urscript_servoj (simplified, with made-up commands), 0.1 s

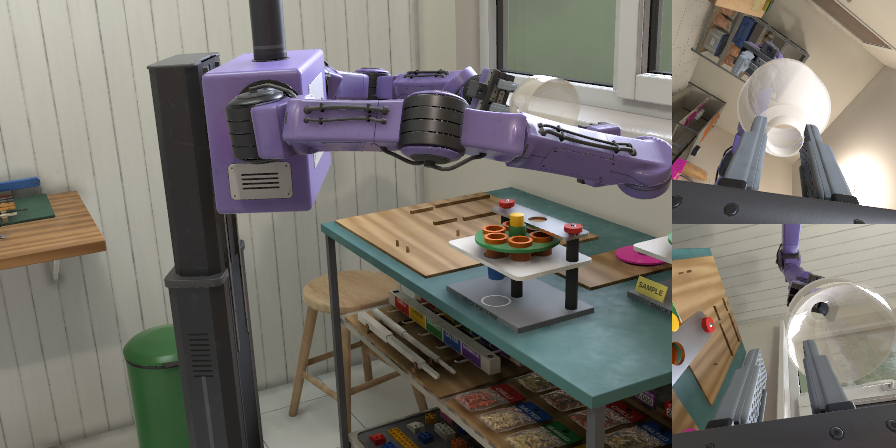R joints 95 28 62 53 56 -114 20, 561 -82 323, -42 91 -1, 0 1 100, 36. L joints 63 67 114 125 -35 -12 -126, 499 53 379, 42 -91 0, 35 16 92, 32. Torso joints 723. Base. Camera 324 -1486 634, -11 95 -30, 99 10 -7
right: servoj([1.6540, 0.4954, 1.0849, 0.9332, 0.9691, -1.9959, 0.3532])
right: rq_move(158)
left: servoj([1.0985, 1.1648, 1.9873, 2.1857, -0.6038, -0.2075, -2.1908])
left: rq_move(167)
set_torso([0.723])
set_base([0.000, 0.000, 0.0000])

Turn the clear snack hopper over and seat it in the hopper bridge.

left: servoj([1.0779, 1.1642, 2.0055, 2.1873, -0.5976, -0.2079, -2.2065])
left: rq_move(195)
set_base([0.000, 0.000, -0.0001])
